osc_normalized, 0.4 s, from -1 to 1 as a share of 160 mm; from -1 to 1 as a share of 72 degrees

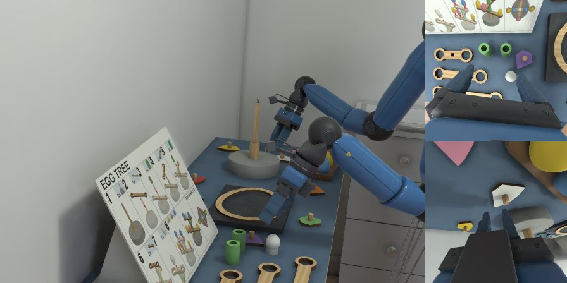R 555 -425 54, 35 28 -89, -63 77 -1, 29. L 445 347 113, 44 16 -88, -10 -97 -22, 94. Base. Camera 264 1714 686, 23 -93 -28, -97 -25 5

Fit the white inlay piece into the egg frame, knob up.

[-0.032, 0.015, 0.000, -0.005, 0.005, 0.000, 0.39, 0.000, 0.000, 0.000, 0.000, 0.000, 0.000, -1.00, 0.000, 0.000, 0.000]
